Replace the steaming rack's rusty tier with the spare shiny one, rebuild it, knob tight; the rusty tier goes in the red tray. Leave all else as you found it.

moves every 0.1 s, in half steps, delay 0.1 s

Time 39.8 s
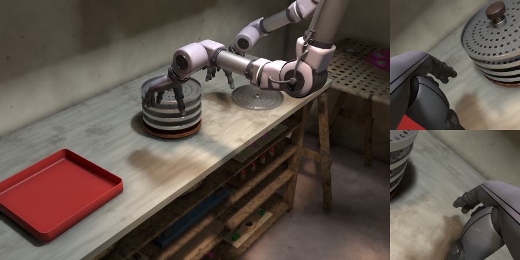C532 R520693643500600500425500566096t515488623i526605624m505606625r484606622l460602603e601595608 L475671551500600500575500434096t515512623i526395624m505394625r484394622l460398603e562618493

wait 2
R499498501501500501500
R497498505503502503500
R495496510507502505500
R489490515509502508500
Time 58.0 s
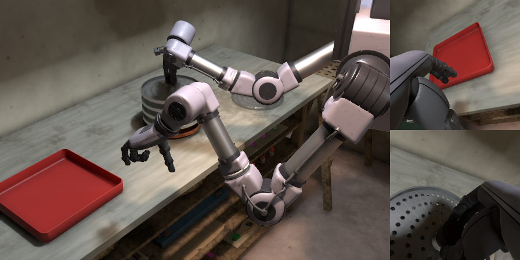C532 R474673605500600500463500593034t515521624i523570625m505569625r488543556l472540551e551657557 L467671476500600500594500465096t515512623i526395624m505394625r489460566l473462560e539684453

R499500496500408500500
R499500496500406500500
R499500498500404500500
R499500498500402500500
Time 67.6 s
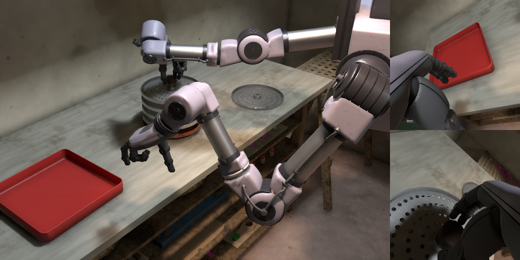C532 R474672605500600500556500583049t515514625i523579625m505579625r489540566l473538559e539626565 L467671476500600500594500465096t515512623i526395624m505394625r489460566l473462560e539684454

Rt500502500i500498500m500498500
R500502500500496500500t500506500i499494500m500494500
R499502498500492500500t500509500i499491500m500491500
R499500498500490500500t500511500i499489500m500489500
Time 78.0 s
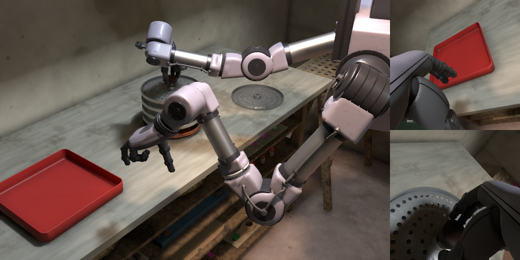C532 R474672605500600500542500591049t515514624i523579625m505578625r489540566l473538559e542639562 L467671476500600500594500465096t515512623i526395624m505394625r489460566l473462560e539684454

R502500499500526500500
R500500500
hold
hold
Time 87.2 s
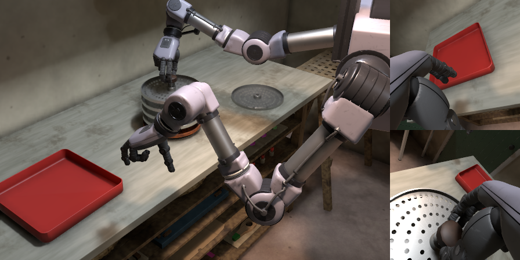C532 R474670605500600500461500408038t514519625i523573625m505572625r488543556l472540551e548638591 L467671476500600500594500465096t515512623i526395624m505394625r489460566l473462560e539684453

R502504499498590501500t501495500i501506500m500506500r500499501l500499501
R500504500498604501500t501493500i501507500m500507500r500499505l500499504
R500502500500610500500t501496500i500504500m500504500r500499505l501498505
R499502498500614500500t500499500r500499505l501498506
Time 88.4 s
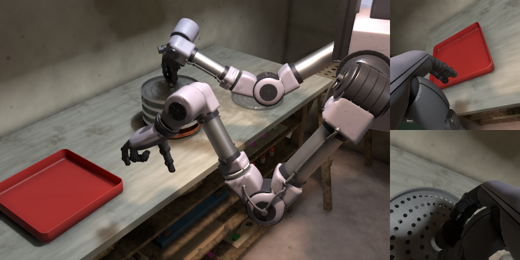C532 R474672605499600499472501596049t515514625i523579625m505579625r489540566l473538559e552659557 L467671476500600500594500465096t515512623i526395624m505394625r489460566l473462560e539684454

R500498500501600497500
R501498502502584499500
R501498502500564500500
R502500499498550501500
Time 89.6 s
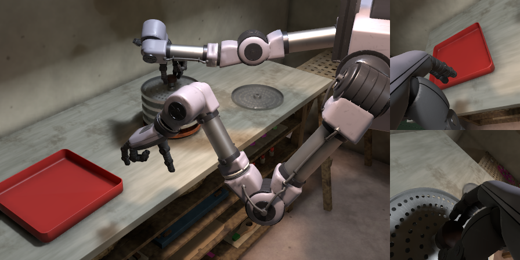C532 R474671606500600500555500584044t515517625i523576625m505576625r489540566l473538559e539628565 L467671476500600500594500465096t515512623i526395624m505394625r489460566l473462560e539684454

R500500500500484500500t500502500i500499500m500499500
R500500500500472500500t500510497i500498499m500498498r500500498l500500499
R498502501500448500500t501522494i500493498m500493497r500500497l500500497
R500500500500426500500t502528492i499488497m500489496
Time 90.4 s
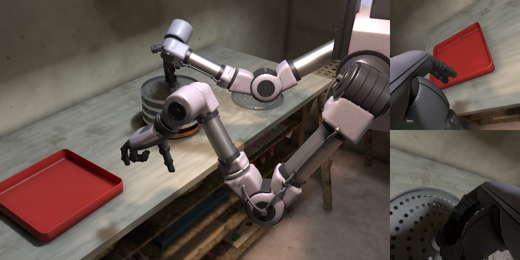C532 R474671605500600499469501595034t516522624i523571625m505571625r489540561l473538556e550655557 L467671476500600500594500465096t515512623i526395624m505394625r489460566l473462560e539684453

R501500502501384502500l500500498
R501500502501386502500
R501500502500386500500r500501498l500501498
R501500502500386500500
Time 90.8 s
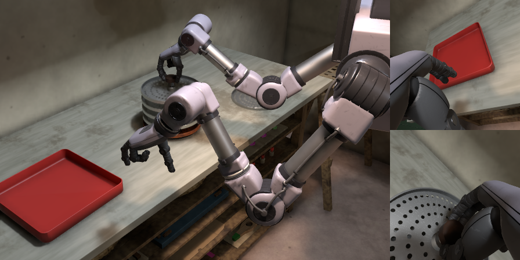C532 R474671605500600500407500538034t516522624i523571625m505571625r489540559l473538554e556665563 L467671476500600500594500465096t515512623i526395624m505394625r489460566l473462560e539684453

R499498503500386500500
R499498503498384501500r500501498l500501499
R499496503497384499500
R499496503497386499500
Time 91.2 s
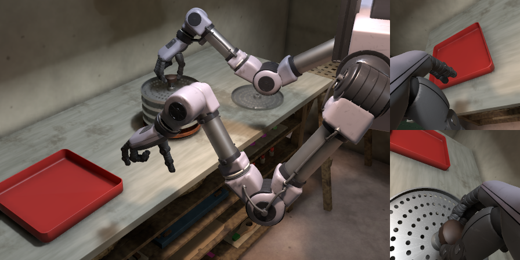C532 R474671605500600501411501454034t516522624i523571625m505571625r488542556l473539552e556661581 L467671476500600500594500465096t515512623i526395624m505394625r489460566l473462560e539684453

R499494503498396501500r500501500l500501499
R501492502498416501500
R498492501498432501500
R498492501497452499500
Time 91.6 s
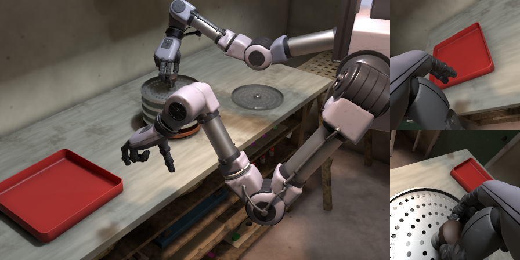C532 R474671605500600501462501407034t516522624i523571625m505571625r488543556l472540551e549643591 L467671476500600500594500465096t515512623i526395624m505394625r489460566l473462560e539684454

hold
R500492500500496500500
hold
Rt501526492
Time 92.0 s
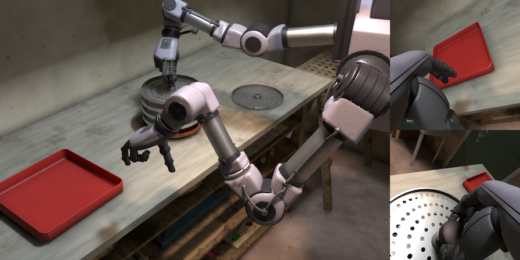C532 R475671605500600500477500403034t515522624i523571625m505571625r488543556l472540551e546631592 L467671476500600500594500465096t515512623i526395624m505394625r489460566l473462560e539684454

R497494499500502500500t500513497i500494499m500494498
R497494499500506500500t501500500i500501500m500499500
R498496501500514500500t501500500m500501500
R498498501500524500500t501500500i500501500m500501500
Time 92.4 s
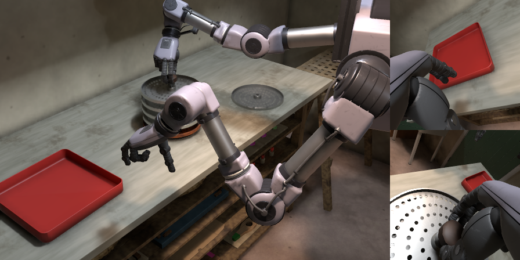C532 R474670605500600500473500404037t515520625i523572625m505572625r488543556l472540551e546632592 L467671476500600500594500465096t515512623i526395624m505394625r489460566l473462560e539684454

R500502500500546500500i500501500m500501500
R500504500500572500500t500499500i500501500m500502500
R502506499500588500500t500495500i500505500m500505500r500500501l500500501
R499504498500600500500t500493500i501507500m500506500r500498505l500499504
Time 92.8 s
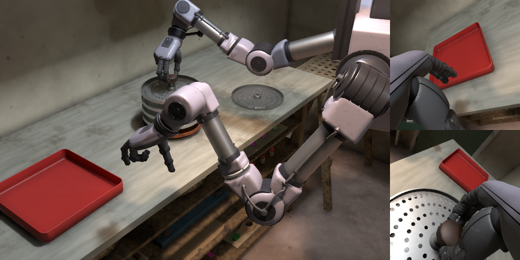C532 R474670605500600501437500423040t515519625i523574625m505574625r488543556l472540551e551647590 L467671476500600500594500465096t515512623i526395624m505394625r489460566l473462560e539684453

R500502500498612501500t500496500i500505500r500499505l501498505
R500502500498612501500i500501500r500499505l501498506
R498502501500616500500r500499505
R498502501502616499500t500501500r500499504l500500503
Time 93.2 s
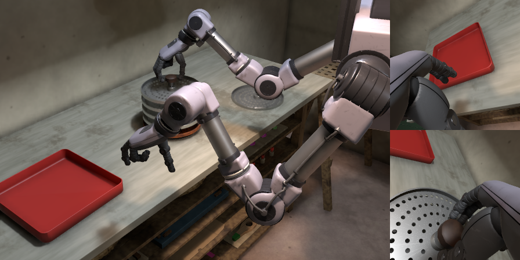C532 R474671605500600499400500496050t515514625i523579625m505579626r488541562l473538557e557663578 L467671476500600500594500465096t515512623i526395624m505394625r489460566l473462560e539684453

R500500500501612497500r500499503l500500502
R500500500501614497500
R497500499502616499500
R497500499502614499500r500500501
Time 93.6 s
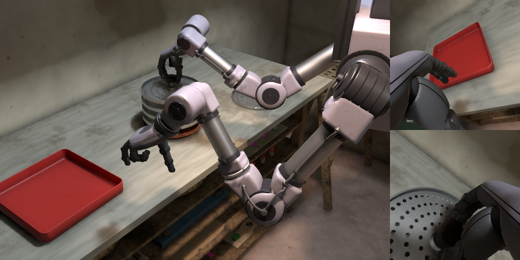C532 R474671606500600499432501573049t515515625i523579625m505579626r489540565l473538559e555663561 L467671476500600500594500465096t515512623i526395624m505394625r489460566l473462560e539684454

R497498499501614497500
R498498501501610497500
R498498501501604497500
R501500502499586498500
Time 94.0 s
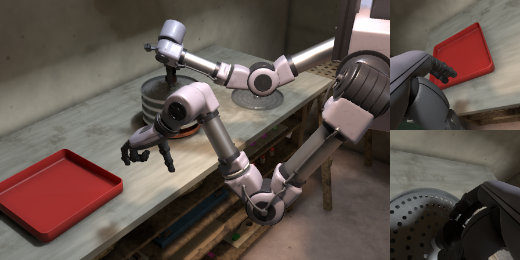C532 R474671605500600499510501600049t515515625i523579625m505579626r489540566l473538559e547651559 L467671476500600500594500465096t515512623i526395624m505394625r489460566l473462560e539684454

R503498501500564500500
R502500499500552500500
R502500499500534500500
R501498502500514500500
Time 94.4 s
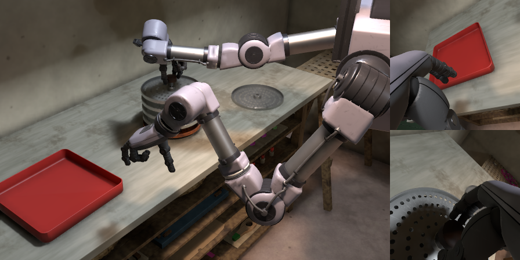C532 R474671606500600500554500584049t515515625i523579625m505579626r489540566l473538559e540630564 L467671476500600500594500465096t515512623i526395624m505394625r489460566l473462560e539684454

hold
hold
R500502500500496500500t500501500i500499500m500499500
R500502500500494500500t500505500i500495500m500495500
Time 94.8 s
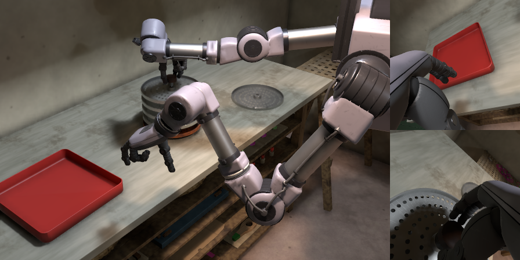C532 R474671606500600500557500582049t515515625i523579625m505579626r489540566l473538559e539625565 L467671476500600500594500465096t515512623i526395624m505394625r489460566l473462560e539684454

R501500497500494500500t500508500i499492500m500492500
R499500498500490500500t500511500i499490500m500489500
R498500501500482500500t500502500i500499500m500499500
R501500502500472500500t500510498i500497499m500498498r500500498l500500499
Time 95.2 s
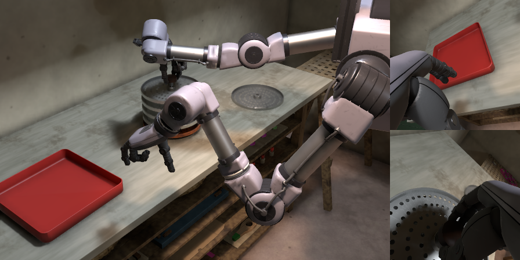C532 R474671605500600500551500586037t516520625i523572626m505571626r489540566l473538559e540630564 L467671476500600500594500465096t515512623i526395624m505394625r489460566l473462560e539684454

R500502500500448500500t501521494i499492497m500494496r500500497l500500497
R500502500500426500500t501528492i499488497m500489496
R503500501500410500500r500500497
R503500501502396499500t501528492i499486497m500486496r500500497l500500498
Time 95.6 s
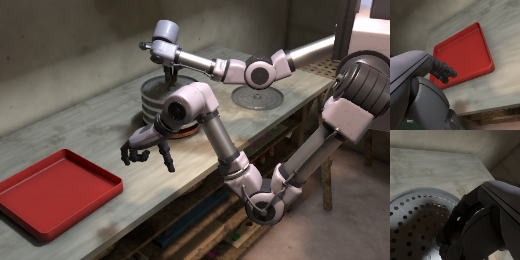C532 R474671605500600499508501600034t516522624i523571625m505572624r489540563l473538557e545646560 L467671476500600500594500465096t515512623i526395624m505394625r489460566l473462560e539684453

R501500502503390501500l500500498
R501500502501384502500r500500497l500500498
R501500504500386500500t501528491l500500498
R501500504502384499500
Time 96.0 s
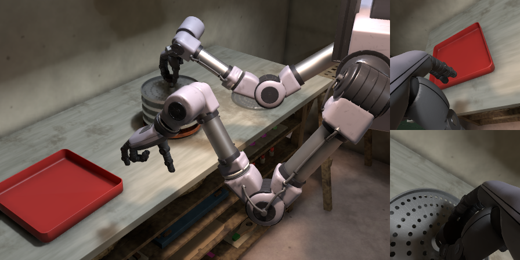C532 R474671605500600499432501573034t516521624i523570625m505571625r489540560l473538555e554661558 L467671476500600500594500465096t515512623i526395624m505394625r489460566l473462560e539684453

R501500504501384502500r500501497l500501498
R501500504500384500500
R501498502500384500500
R499498503498384501500r500501499l500501499
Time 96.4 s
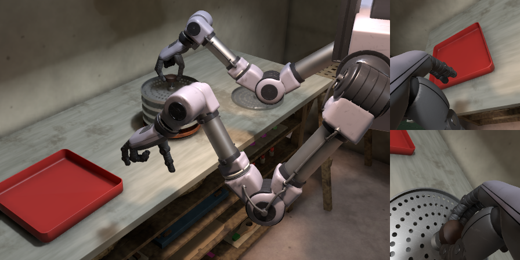C532 R474671605501600501400501495034t516522624i523570625m505571625r488541557l473539552e557664572 L467671476500600500594500465096t515512623i526395624m505394625r489460566l473462560e539684453

R499496503498388501500
R499496503498388501500
R499494503497398499500r500501499l500501499
R499494503497414499500
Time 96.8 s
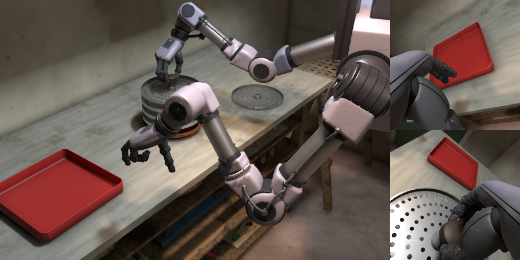C532 R474671605500600501438501422034t516522624i523570625m505571625r488542556l472539552e553653588 L467671476500600500594500465096t515512623i526395624m505394625r489460566l473462560e539684453

R499494503498432501500
R500494500498454501500
hold
hold
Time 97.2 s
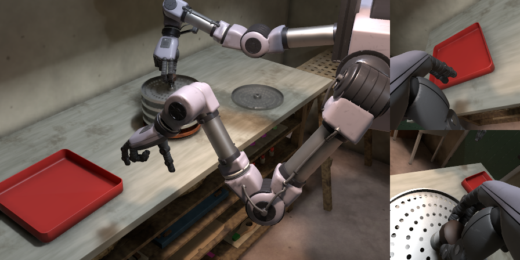C532 R474670605500600500477500403034t515522624i523571625m505572625r488543555l472540551e546632592 L467671476500600500594500465096t515512623i526395624m505394625r489460566l473462560e539684454

R500498500500500500500
hold
hold
hold
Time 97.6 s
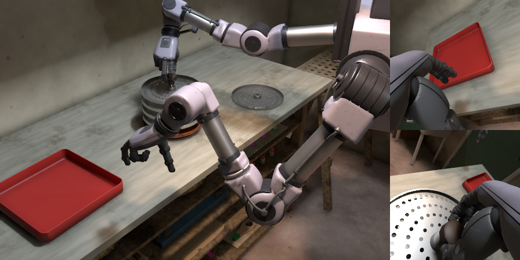C532 R474670605500600500477500403034t515522624i523571625m505572625r488543555l472540551e546631592 L467671476500600500594500465096t515512623i526395624m505394625r489460566l473462560e539684454

R498498501
R498494501
R500488500
R500488500
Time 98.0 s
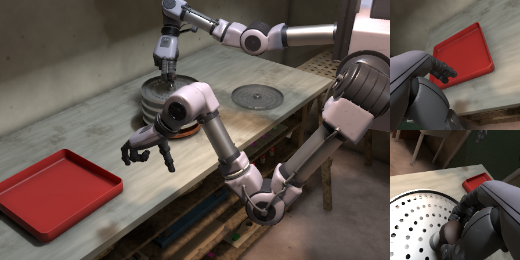C532 R474669605500600500477500403034t515522624i523571625m505572625r488543555l472540551e545630592 L467671476500600500594500465096t515512623i526395624m505394625r489460566l473462560e539684454

R500490500
R500490500
R500490500
hold
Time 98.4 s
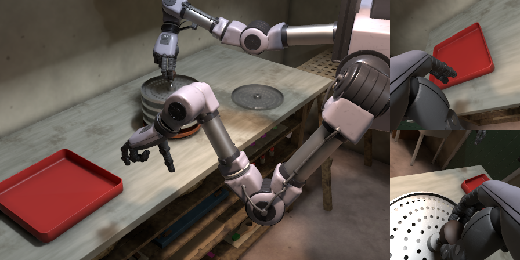C532 R474667605500600500477500403034t515522624i523571625m505572625r488543555l472540551e545629592 L467671476500600500594500465096t515512623i526395624m505394625r489460566l473462560e539684454

hold
hold
R500498500 B500500498
B500499487
B500499469
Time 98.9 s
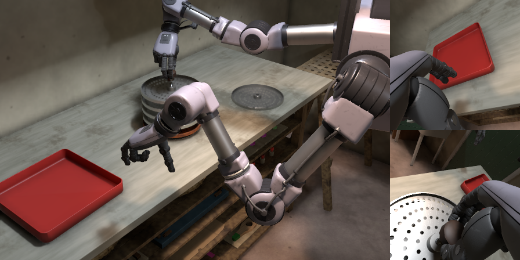C532 R474666605500600500477500403034t515522624i523571625m505572625r488543555l472540551e545629592 L467671476500600500594500465096t515512623i526395624m505394625r489460566l473462560e539684454

B500499452
B500498442
B501498441
B501499447
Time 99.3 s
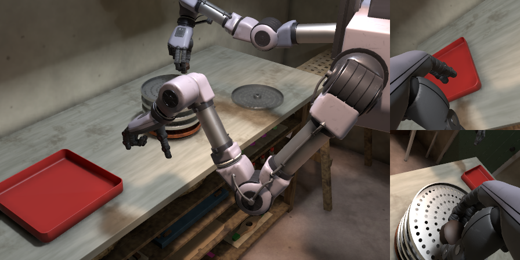C532 R489666623500600500464500407034t515522624i523571625m505572625r488543555l472540551e558629601 L464671496500600500588500453096t515512623i526395624m505394625r489460566l473462560e533684465

B500499457
B500499476
hold
hold
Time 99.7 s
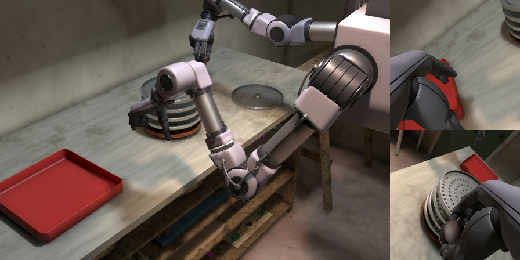C532 R505666639500600500452500412034t515522624i523571625m505572625r488543555l472540551e570629608 L465671517500600500582500442096t515512623i526395624m505394625r489460566l473462560e529684476

hold
hold
R501500502t504527492
hold
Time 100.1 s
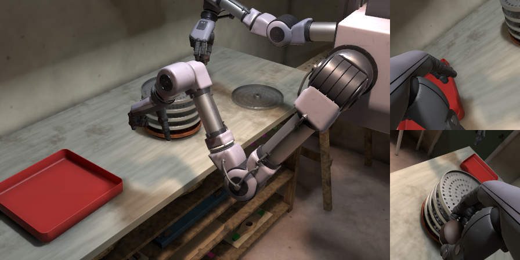C532 R505666639500600500453500412034t515522624i523571625m505572625r488543555l472540551e570629608 L465671516500600500582500442096t515512623i526395624m505394625r489460566l473462560e529684476

hold
hold
R513518493498514501500 L498500521502504499500t500499500i500501500m500501500
R527538486498526504500 L498500546502510496500t500496501i500504501m500505500
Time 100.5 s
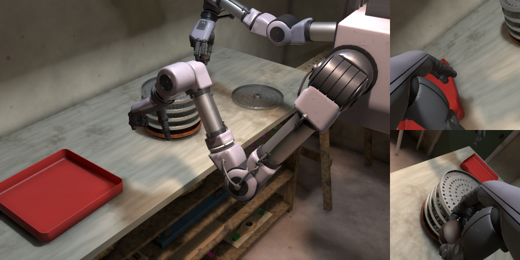C532 R505666639500600500453500412034t516522624i523571625m505571625r488543555l472540551e570629608 L465671516500600500582500442096t515512623i526395624m505394625r489460566l473462560e529684476

R544562476498534501500 L499500567504514495500t500492501i499507501m500508500
R554574469500540497500 L497498584505518494500t500490501i499510501m500510500
R557580463500546497500 L494498594507520493500t500489500i499511500m500511500
R559582462499548498500 L496498600507522493500t500489500i499510500m500511500
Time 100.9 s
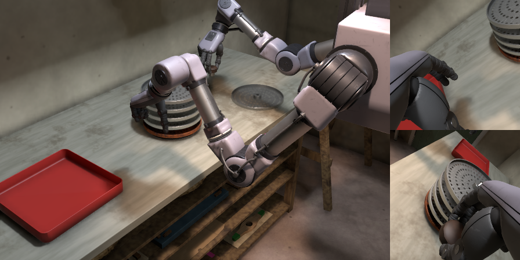C532 R513678634499600500433500426034t516522624i523571625m505571625r488543555l472540551e581657603 L464671530504600503575499434087t515505624i525402626m505401625r489460566l473462560e529681490

R559582465500548500500 L497500598507522493500t500489500i499510500m500511500
R560584467500550500500 L497500601508520494500t500489500i499510500m500511500
R555578467498546501500t501528491 L494500598508520494500t500494500i499509500m500505500
R549576469498542501500 L494498598507520493500t500495500i500503500m500505500
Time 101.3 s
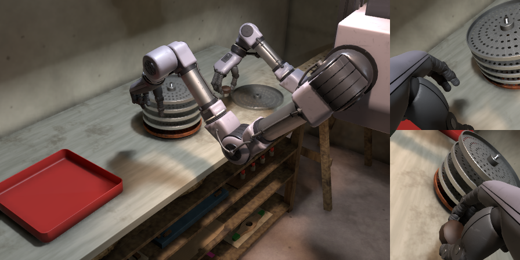C532 R527696627500600500410500456034t516522624i523571625m505571625r488543555l472540551e599681590 L462671552511599507564498423061t515491624i524416626m505415625r489460566l473462560e528673505

R532562479500528500500 L494498598507520493500t500501500m500501500
R516550488500514500500 L494498601508520494500t500493500i500503500m500504500r500500499l500500499
R504538499 L493498599508520494500t500499500i500502500m500501500r500499500l500501500
R501532502 L494498598510520493500t500497500m500502500
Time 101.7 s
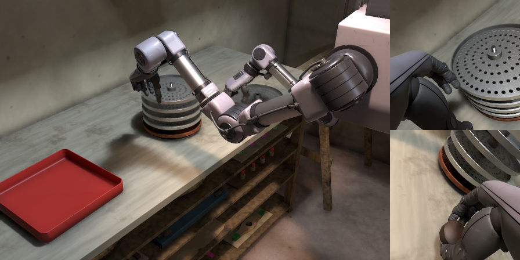C532 R534710622499600500403499478034t515522624i523571625m505572625r488543555l472540551e611690578 L461670574518598509550499413053t515487624i524420626m505419625r489460566l473462560e525663516

R498518501 L494500598510520493500
Rt503527492 L500502596507520493500
L528508576505514496500r500501500l500499500
L555516556504506499500
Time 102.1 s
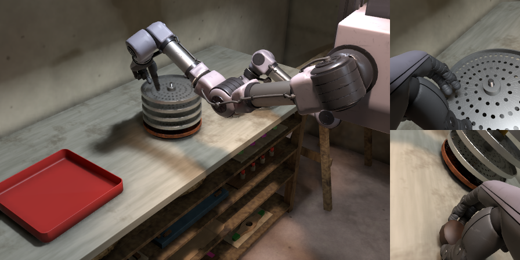C532 R534714622499600500403499478034t515522624i523570625m505572625r488543555l472540551e612691577 L461670596526596511535501406048t515485624i523421626m505421625r489459566l473463560e519646524

L565526535
L555530522502500499500t500501500
L529530509
L508528501
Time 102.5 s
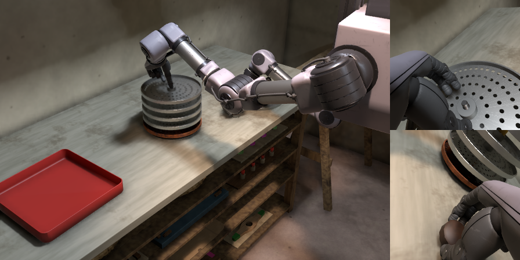C532 R535714622500600500403500477034t515522624i523570625m505572625r488543555l472540551e612691577 L473675605527596512533502405048t515485624i523421626m505421625r489460566l473462560e527649529

L499518498
L499508498
hold
hold
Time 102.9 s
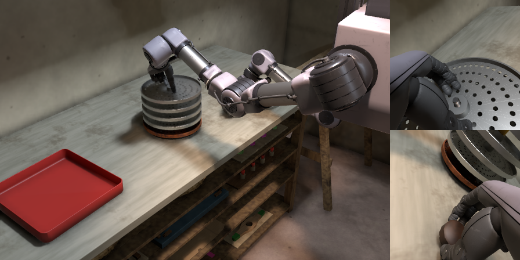C532 R534714622499600500403499477034t515522624i523570625m505572625r488543555l472540551e612691577 L474679606527596512533503405049t515485624i523421626m505421625r489460566l473462560e529651528

R502500499t502514497i499493499m500493498 Lt500496500i500504500m500503500
Rt500499500i500499500m500499500 L499506498t500493500i499508500m500507500
Ri500501500m500501500 Lt500490500i499511499m500510500
R500500500 Lt499489500i499511499m500512500
Rt500501500i500501500m500501500 Lt499489500i499511500m500512500
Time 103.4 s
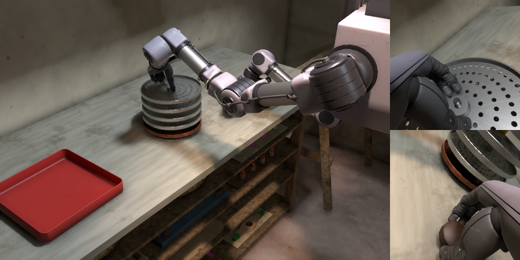C532 R534714622499600500403499477037t515519624i523571625m505572625r488543555l472540551e612691577 L473679606527596512533503405038t516480624i523429626m505426625r489460566l473462560e529651528

Rt500500499i500501500m500501500 Lt499503500i500504500m500512500
Rt500496500i501505500m500505500r500500501 Lm500506499
Rt500492500i501509500m500509500r500498505l500499504 Li500499499m500507499
Rt500490500i501510500m500510500r500497506l501497505 Lt500490498i500504499m500504498
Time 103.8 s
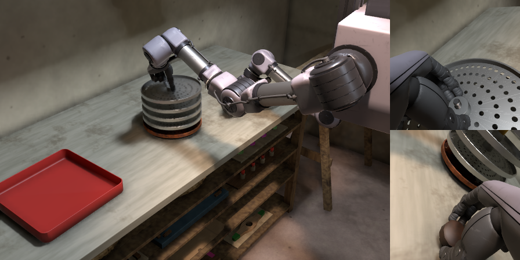C532 R534714622499600500403499477040t515518624i523573625m505575625r488543555l472540551e612691578 L473678606527596513532503405029t515479625i522436625m505434626r489460566l473462560e529651528

Rt500494500m500506500r500498508l501498506 Lt501478496i499510498m500509497r500500497l500500498
Rm500502500l500499504 Lt502469491i499514496m500513494
Rr500500504l500500503 Lt502470490i499516495m500513494r500500497l500500497
Rr500500502l500500502 Li499517494r500500497
